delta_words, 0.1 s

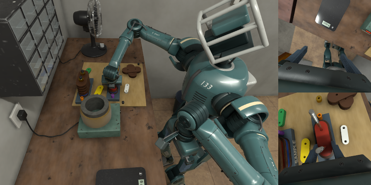R -110 775 790, -2 88 47, 100 0 4, 43. L 159 569 274, 0 100 1, -30 -1 95, 110. Base. Camera 1747, 5 72 69, 100 -6 0

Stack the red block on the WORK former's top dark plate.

R left 1 tipaway 0 open 13 L right 0 B500500500
